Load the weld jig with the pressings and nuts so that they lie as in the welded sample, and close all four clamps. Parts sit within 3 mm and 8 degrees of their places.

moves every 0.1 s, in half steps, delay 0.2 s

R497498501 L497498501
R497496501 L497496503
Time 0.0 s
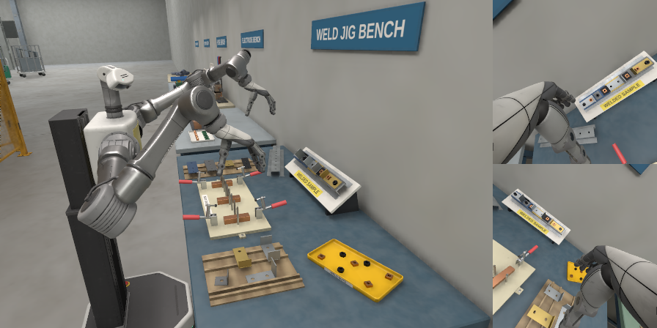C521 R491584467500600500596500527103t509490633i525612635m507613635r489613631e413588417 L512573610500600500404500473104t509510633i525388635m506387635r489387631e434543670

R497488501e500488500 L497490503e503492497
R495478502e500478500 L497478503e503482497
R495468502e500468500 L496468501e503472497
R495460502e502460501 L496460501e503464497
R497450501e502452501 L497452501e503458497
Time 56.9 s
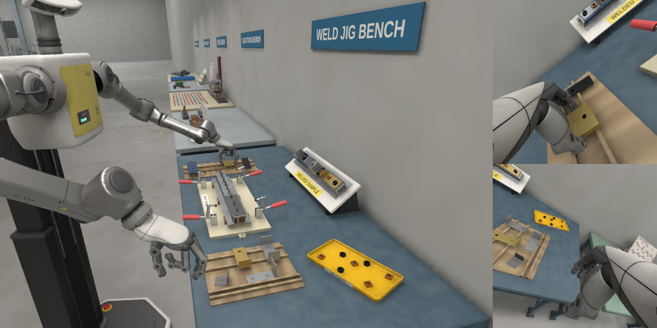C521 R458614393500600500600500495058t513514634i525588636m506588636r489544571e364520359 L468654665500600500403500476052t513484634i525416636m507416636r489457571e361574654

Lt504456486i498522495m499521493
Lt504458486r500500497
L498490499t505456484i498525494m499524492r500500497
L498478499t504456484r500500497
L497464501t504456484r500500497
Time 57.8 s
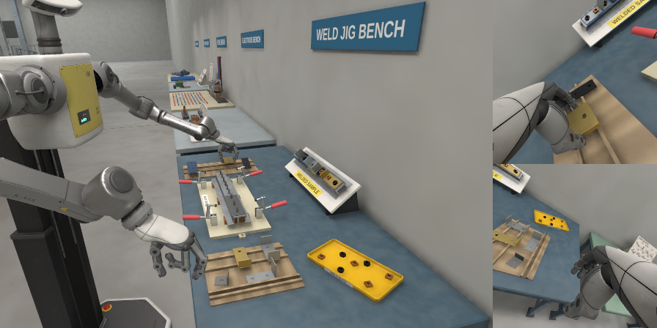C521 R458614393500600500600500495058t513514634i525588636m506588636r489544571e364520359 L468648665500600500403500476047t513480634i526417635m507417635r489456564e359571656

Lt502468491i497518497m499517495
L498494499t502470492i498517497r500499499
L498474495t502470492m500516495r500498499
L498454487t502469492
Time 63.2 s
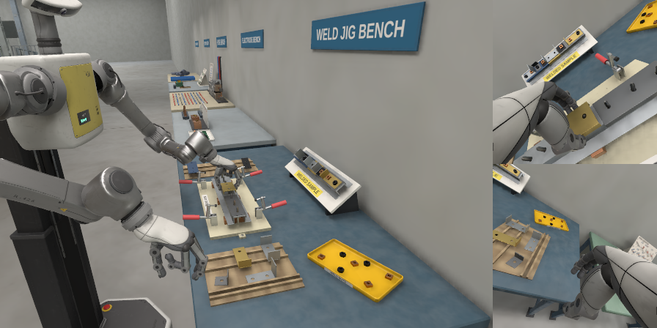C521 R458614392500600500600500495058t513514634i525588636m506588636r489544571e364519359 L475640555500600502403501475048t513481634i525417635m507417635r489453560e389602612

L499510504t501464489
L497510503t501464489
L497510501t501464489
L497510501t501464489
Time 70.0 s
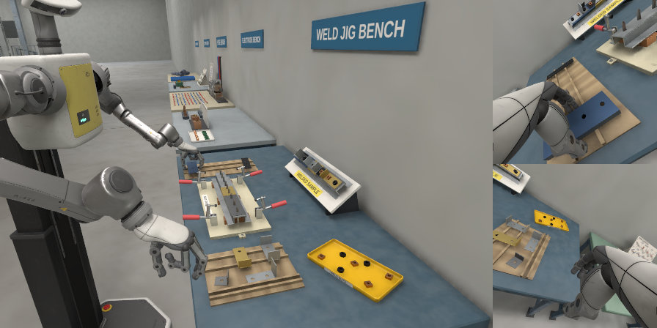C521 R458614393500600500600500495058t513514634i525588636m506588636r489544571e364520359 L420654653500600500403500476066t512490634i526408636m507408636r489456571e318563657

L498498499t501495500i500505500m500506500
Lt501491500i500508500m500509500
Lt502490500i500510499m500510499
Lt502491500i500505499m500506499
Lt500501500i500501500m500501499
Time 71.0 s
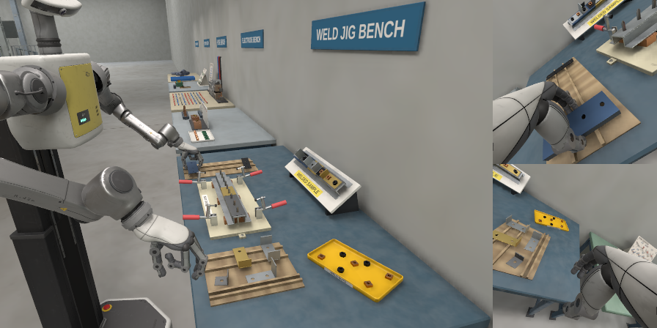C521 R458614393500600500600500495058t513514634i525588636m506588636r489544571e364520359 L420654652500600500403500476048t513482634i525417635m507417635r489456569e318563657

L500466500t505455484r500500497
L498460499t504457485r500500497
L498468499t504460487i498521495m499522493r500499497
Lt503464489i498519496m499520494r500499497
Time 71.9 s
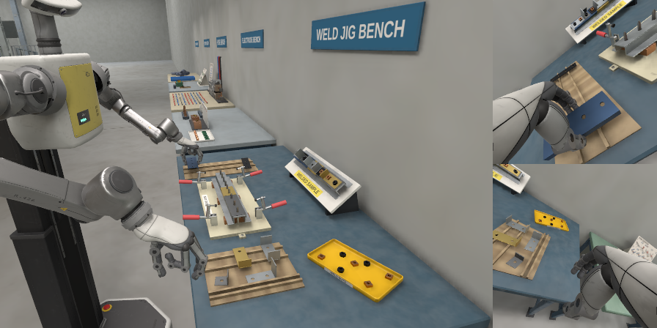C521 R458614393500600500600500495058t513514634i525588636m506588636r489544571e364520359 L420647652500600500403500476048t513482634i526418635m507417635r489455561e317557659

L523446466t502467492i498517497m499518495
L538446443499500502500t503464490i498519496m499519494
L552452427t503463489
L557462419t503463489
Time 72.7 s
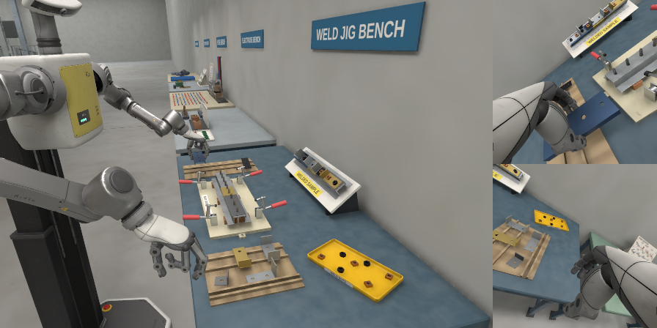C521 R458614393500600500600500495058t513514634i525588636m506588636r489544571e364520359 L434633633500600500403500476048t513482634i525418635m507418636r488453560e330559661

L560484416t502464490e585560471
L560486416t502465490i499517496e590560464
L559488415497500501500t502466491m500517495e590558456
L559492415t502466491i499517497e590554452
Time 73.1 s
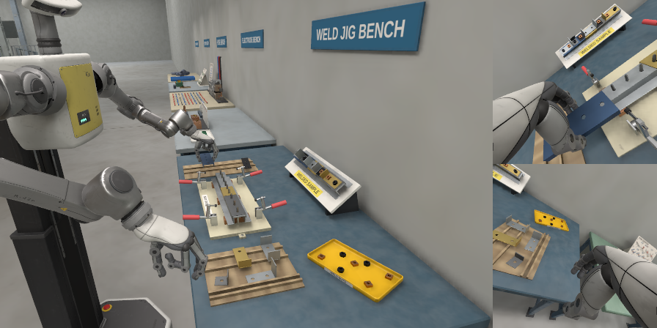C521 R458614393500600500600500495058t513514634i525588636m506588636r489544571e364520359 L447629615500600500403500476048t513482634i525418635m507418636r488453560e347572657

L558500417t502466491e588550445
L554510422500500500500t502467491i498516497e579548441
L542522437t501467492e560540447
L530532453t501468492m499516495e539530457
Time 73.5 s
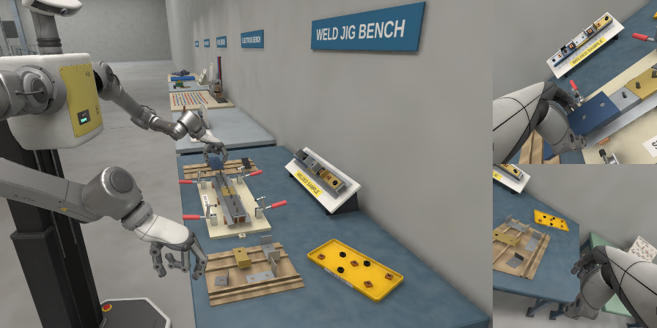C521 R458614393500600500600500495058t513514634i525588636m506588636r489544571e364520359 L460629597499600499403498476048t513482634i526418636m507418636r488453560e366584646

L515532478t501468492e516520474
L505526493t501468492e503512486
L497514501t501468492
Lt502467491m499517495
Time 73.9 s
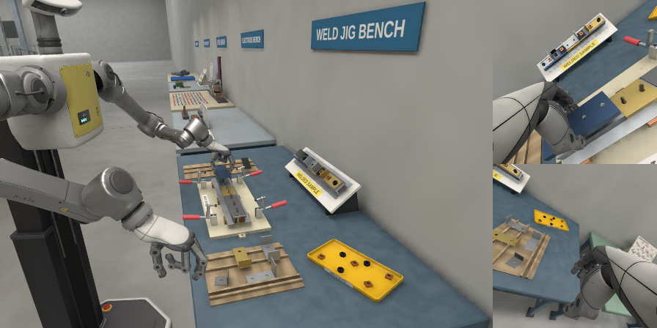C521 R459614392500600500600500495058t513514634i525588636m506588636r489544571e364519359 L467635586498600500403498475048t513482634i526418636m507418636r488453560e374591637

Lt502466491
L497498501t502466491
Lt502465490i498517496
Lt502465490
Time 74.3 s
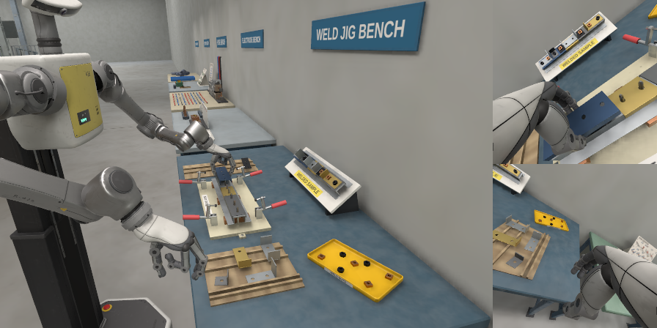C521 R458614392500600500600500495058t513514634i525588636m506588636r489544571e364519359 L467637586499600499403498476048t513482634i526418636m507418636r488453560e374591637

Lt502465490
Lt502465490m499518494
Lt502464490i499518496
Lt502464490
Lt502464490
Lt501464490
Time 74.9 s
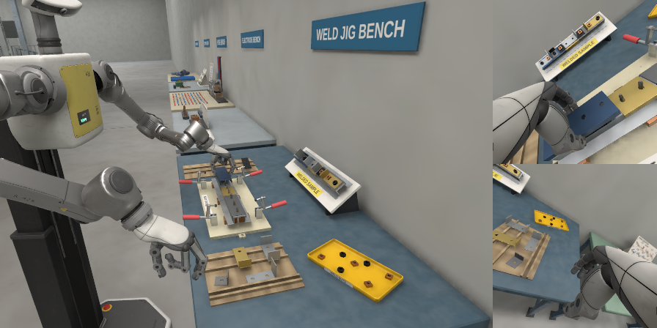C521 R458614392500600500600500495058t513514634i525588636m506588636r489544571e364520359 L467637586499600499403498476048t513482634i526418635m507418636r488453560e374591637

Lt501465490
Lt501465491
L499496504t501465491i498517497
Lt501465491m500517495
Lt501466491
Lt501466491
Lt501467491i498516496
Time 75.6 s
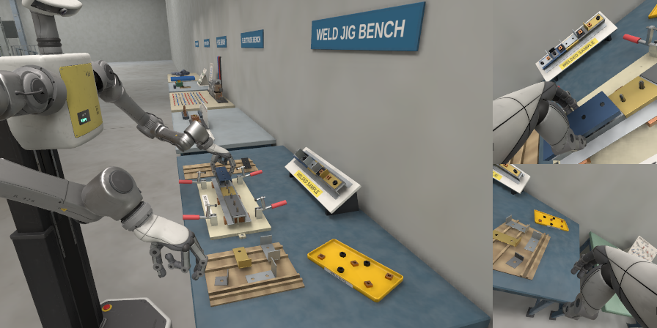C521 R458614392500600500600500495058t513514634i525588636m506588636r489544571e364520359 L467637587499600499403498476048t513482634i526418636m507418636r488453560e374591637

Lt501467491m499516495
L497500501t501468492i498516497
L498504499501500498500t501467491
L498508499501500496500t501465491m499517495
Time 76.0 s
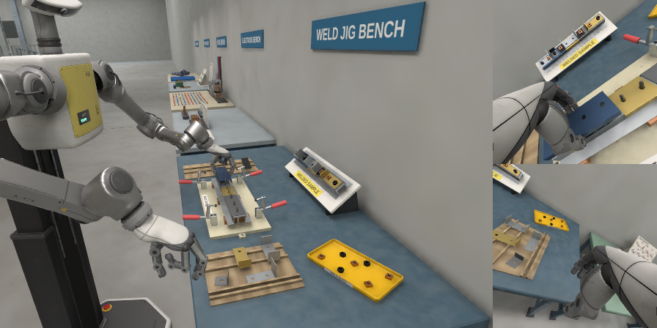C521 R458614392500600500600500495058t513514634i525588636m506588636r489544571e364520359 L467637587499600499403498476048t513482634i526418635m508418636r488453560e374591637

L498508499t501466491
L497508501t501466491
L497508501t501467491
L497508501t501467491
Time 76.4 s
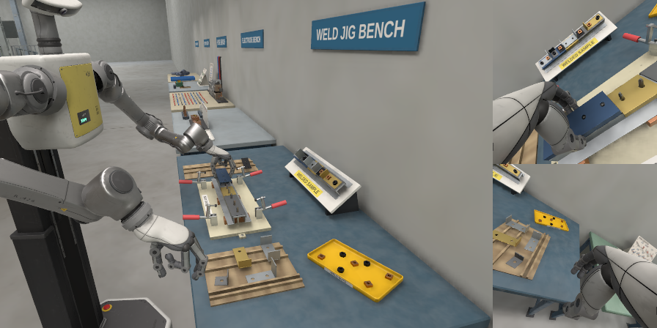C521 R458614392500600500600500495058t513514634i525588636m506588636r489544571e364520359 L468639586500600500403500476048t513482634i526418636m508418636r488453560e373592636

L497508501t501467491m499516495
L497510501t501467491
L497510501t501467491
L497508501t501467491
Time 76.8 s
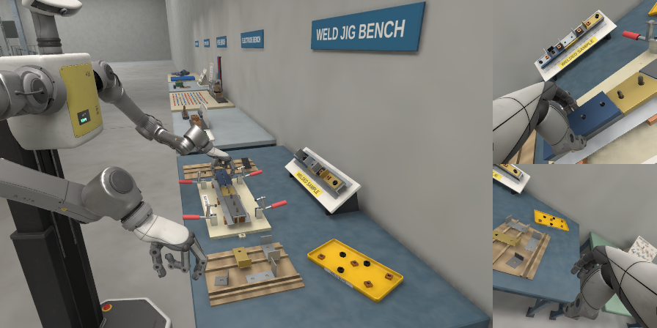C521 R458614392500600500600500495058t513514634i525588636m506588636r489544571e364520359 L468641586500600500403500476048t513482634i526418636m508418636r488453560e372593635

L497508501t501467491
L497506501t501467491
Lt501467491
Lt501467491
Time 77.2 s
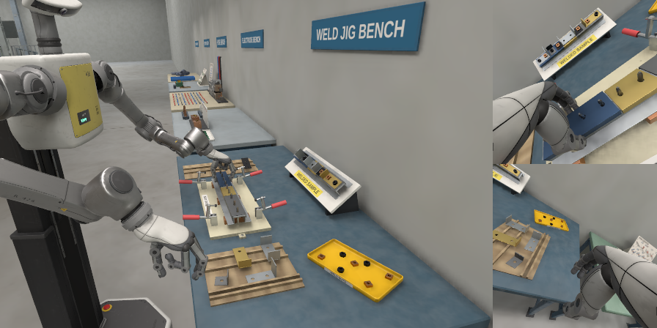C521 R458614392500600500600500495058t513514634i525588636m506588636r489544571e364520359 L468644586500600500403500476048t513482634i526418636m508418636r488453560e372594635

Lt501467491
Lt501467491
L497500501t500483497i499508499m499508498
Lt500499500i500501500m500501500
Lt500501500i500499500m500499500
hold
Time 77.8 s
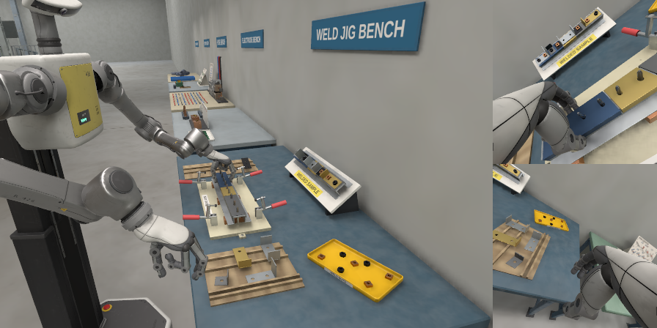C521 R458614392500600500600500495058t513514634i525588636m506588636r489544571e364520359 L468645586500600500403500476048t513482634i526418636m508418636r488453560e372594634

Lt500500499i500499500m500499500
Li500499500m500499500
Lt499504500i500495500m500495500
Lt499507500i500492499m500492499r500502505
Lt499505501i500494500m499494500r500501505
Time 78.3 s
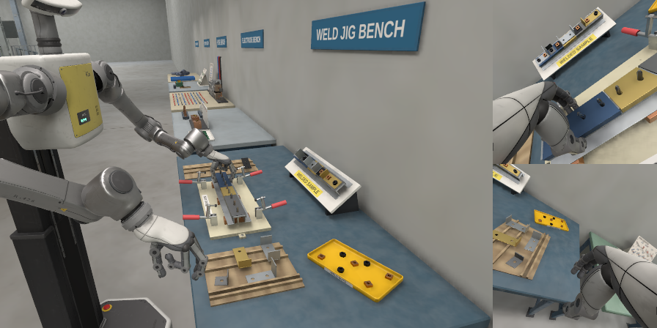C521 R458614392500600500600500495058t513514634i525588636m506588636r489544571e364520359 L467645586500600500403500476053t513485633i526416636m508415636r488453560e372594634

Lt500501500i499498500m499498500r501501506
L497486503r501501506
L497468503
L501446509t501496500i500503500m500503500r500502504e517478519
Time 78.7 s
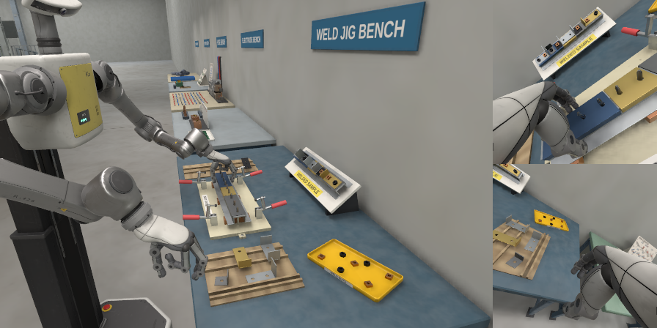C521 R458614392500600500600500495058t513514634i525588636m506588636r489544571e364520359 L467645586500600500403500476065t512490634i526409636m507409636r489455566e372594634

L506426524t501495501i500504500m500505500r500501502
L514428550i500505500m500505500
L519448575500502500500t500498500i500501500m500501500
L525474594501504498500t500493499i500503500m500503499r500500499
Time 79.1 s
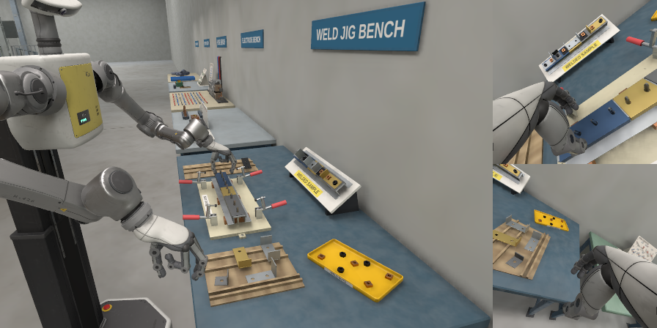C521 R458614392500600500600500495058t513514634i525588636m506588636r489544571e364520359 L468632589501600500403501476057t513486634i525413636m507413636r489457571e374590638

L527494601501504498500t500499500i500501500m500501500r500500501
L528506604501504498500t500497500i500503500m500503500r499500500e489456536
L529514602501504498500t500502500i500501500m500500501r500500501e493460531
L527518601501504498500m500499500
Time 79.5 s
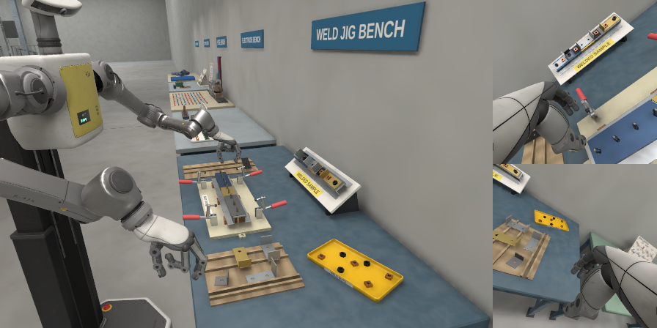C521 R458614393500600500600500495058t513514634i525588636m506588636r489544571e364520359 L474628609501600500402501478050t513482634i525415636m507415635r489457571e372581647

L526522599499504497500i500499500m500499500
L528524599499504497500
L528524599501504498500
L526526599501504496500
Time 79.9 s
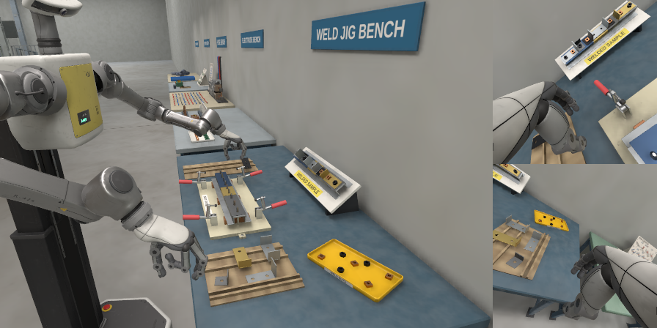C521 R458614393500600500600500495058t513514634i525588636m506588636r489544571e364520359 L481633630501600500402501481051t513483634i525416636m507415636r489457572e371573653

L526526599501504496500
L526524599
L527524597501504498500
L524526587
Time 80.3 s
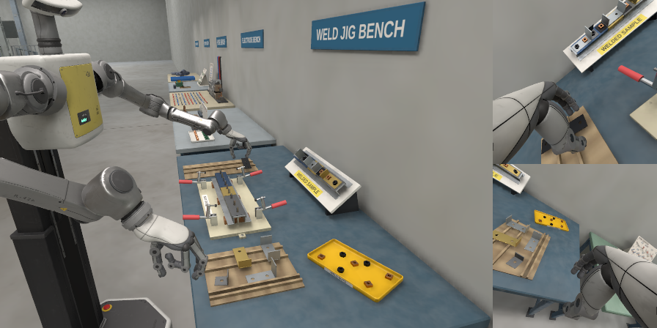C521 R458614393500600500600500495058t513514634i525588636m506588636r489544571e364520359 L487638650502600500401502485052t513483634i525415636m507415636r489457572e374569655

L522524574501502498500
L514524554501502498500
L507522532
L503516516503500499500
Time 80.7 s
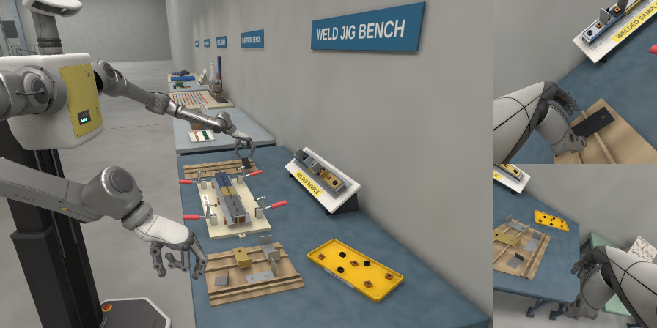C521 R458614393500600500600500495058t513514634i525588636m506588636r489544571e364520359 L492643668503600499401503487052t513483634i525415636m507415636r489457572e382566653

hold
hold
hold
L498500499
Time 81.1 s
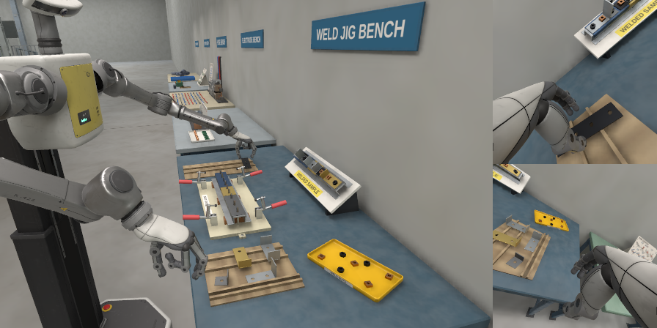C521 R458614393500600500600500495058t513514634i525588636m506588636r489544571e364519359 L493646671504600500401504487052t513483634i525415636m507415636r489457572e385566652

hold
hold
hold
hold
hold
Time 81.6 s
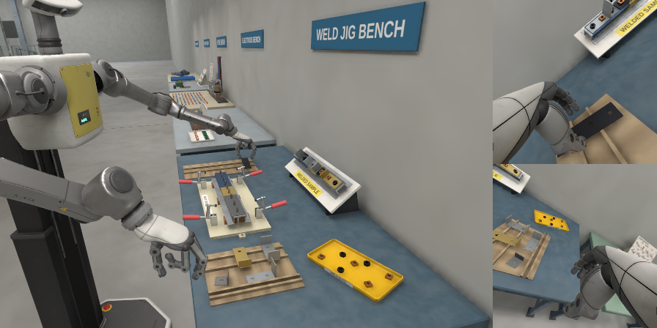C521 R458614393500600500600500495058t513514634i525588636m506588636r489544571e364519359 L493647671504600500401504487052t513483634i525415636m507415636r489457572e385567651

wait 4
L497512497
L497528497500502500500
L499536497
L500532500
L498526499e517508487
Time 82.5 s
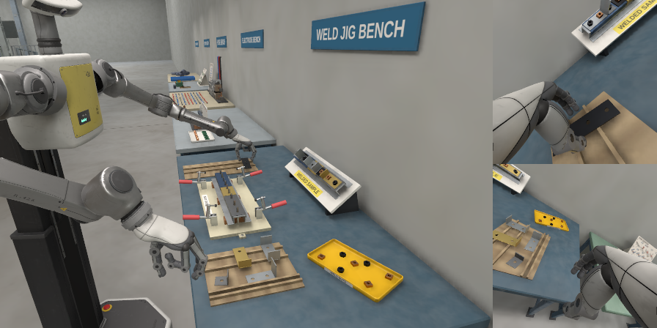C521 R458614393500600500600500495058t513514634i525588636m506588636r489544571e364519359 L493651671503600500401503488052t513483634i525415636m507415636r489457572e386568650

L496518501
hold
L496502499
hold
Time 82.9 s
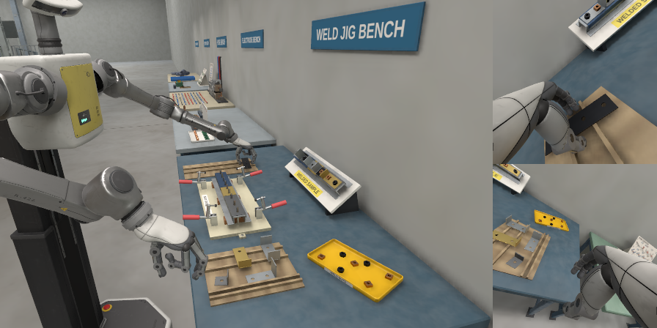C521 R458614393500600500600500495058t513514634i525588636m506588636r489544571e364519359 L493656671503600500401504488052t513483634i525415636m507415636r489457572e389570648

hold
Lt500498500i500502500m500502500
Lt501495500i500506500m500506500
Lt501492501i500509500m500509500
Lt502489501i500510500m500510500
Lt502490500i500506500m500506500
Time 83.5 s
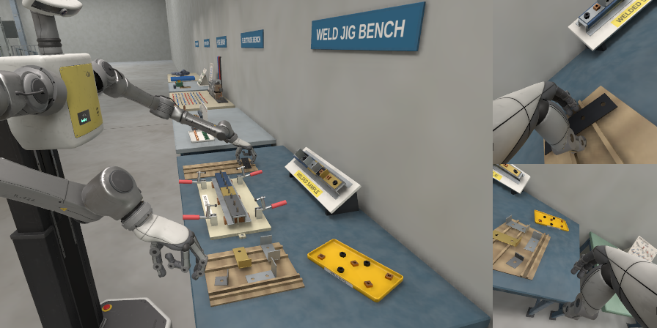C521 R458614393500600500600500495058t513514634i525588636m506588636r489544571e364519359 L493656671503600500401503488048t513482634i525417636m507417636r489457572e389570648

Lt500498499i500501499m500501499
Lt501493498i500503499m500503498r500500499
Lt501488497i499506499m500506498r500500497
L498498499t501483497i499508499m500507498
L498490499t501484496r500500497
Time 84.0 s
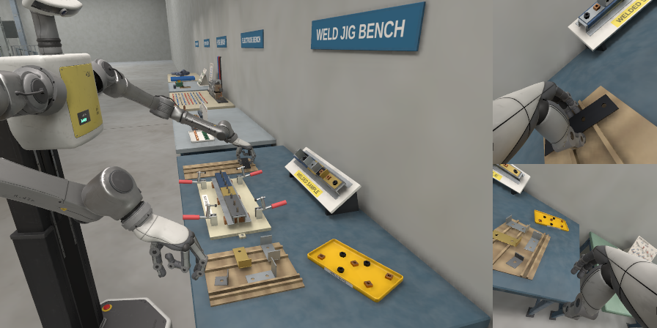C521 R458614393500600500600500495058t513514634i525588636m506588636r489544571e364520359 L493656671503600500401503488037t514477634i526424635m507424635r489457571e389570648

L500480500t501484497m500507498r500500497
L498466499t501484497r500500497
L497458501t501485497i499508498r500500497
L496468501t501485497r500500497
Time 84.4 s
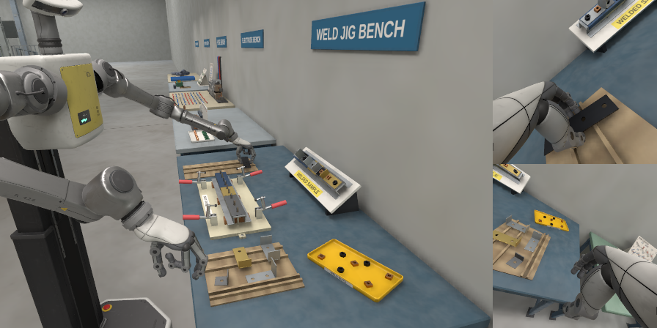C521 R458614393500600500600500495058t513514634i525588636m506588636r489544571e364519359 L494654671503600500401503488035t514476634i525425636m507424635r489457567e388569648

L498486499t501485497r500499497
L498496499t501485497r500499497
Lt501485497
L498494499t501485497r500499498
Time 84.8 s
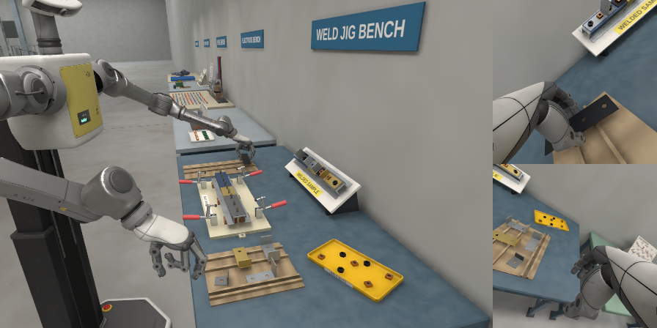C521 R458614393500600500600500495058t513514634i525588636m506588636r489544571e364519359 L493649671504600500401504488035t514476634i525425636m507424635r489456563e386567651

L498474495t501485497
L495454485t501485497r500499499
L491438461t501485497r499498499
L487434436500498500500t501485497
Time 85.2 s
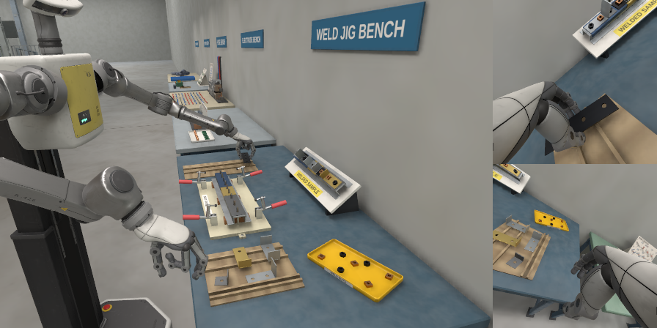C521 R458614393500600500600500495058t513514634i525588636m506588636r489544571e364519359 L493646670504600501401504488035t514476634i525425636m507424635r489455561e386566652

L485444414498496499500t501485497
L485456401t501485497
L483468394497498501500t501485497
L484474392499496502500t501485497
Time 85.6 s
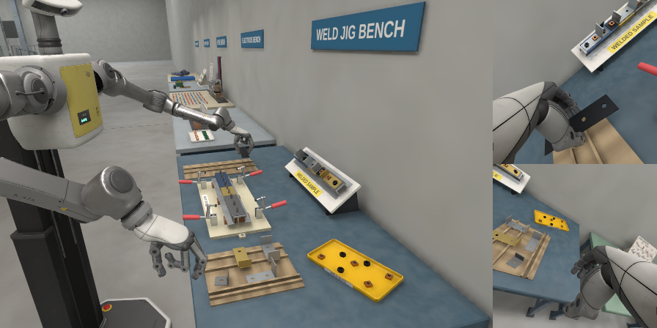C521 R458614393500600500600500495058t513514634i525588636m506588636r489544571e364519359 L491634656504600501401504486035t514476634i525425636m507425635r488453560e378564656

L482482391t501485497
L483484389497498501500t501485497
L483488389497498501500t501485497e513530477
L482490391498496499500t501485497i500508498e518532473
